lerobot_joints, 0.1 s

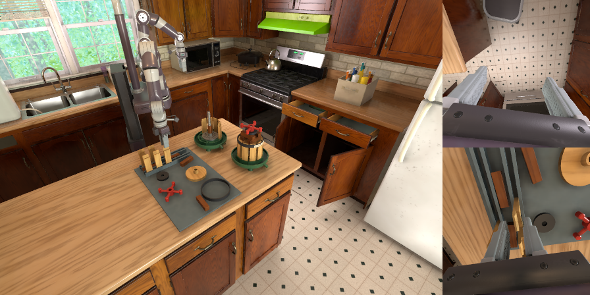R joints 100 23 30 106 1 22 64, 4 -527 1072, 0 1 -100, 27 -96 0, 26. L joints 0 2 -8 134 1 51 -1, 319 186 1272, 0 -1 -100, 1 100 -1, 94. Torso joints 895. Base. Camera -99 -1649 1777, 30 77 -57, 92 -38 -3
{"right_j1.pos": 99.6, "right_j2.pos": 22.8, "right_j3.pos": 29.5, "right_j4.pos": 105.6, "right_j5.pos": 0.6, "right_j6.pos": 22.4, "right_j7.pos": 64.0, "right_grip.pos": 27, "left_j1.pos": 0.0, "left_j2.pos": 2.1, "left_j3.pos": -7.6, "left_j4.pos": 134.3, "left_j5.pos": 0.5, "left_j6.pos": 51.0, "left_j7.pos": -1.0, "left_grip.pos": 100, "t1.pos": 894.7, "forward.pos": 0.0, "left.pos": 0.0, "turn_left.pos": 0.0}

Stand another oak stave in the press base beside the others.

{"right_j1.pos": 99.6, "right_j2.pos": 23.3, "right_j3.pos": 29.7, "right_j4.pos": 105.3, "right_j5.pos": 0.6, "right_j6.pos": 22.0, "right_j7.pos": 64.0, "right_grip.pos": 27, "left_j1.pos": 0.0, "left_j2.pos": 2.1, "left_j3.pos": -7.6, "left_j4.pos": 134.3, "left_j5.pos": 0.5, "left_j6.pos": 51.0, "left_j7.pos": -1.0, "left_grip.pos": 100, "t1.pos": 894.7, "forward.pos": 0.0, "left.pos": 0.0, "turn_left.pos": 0.0}
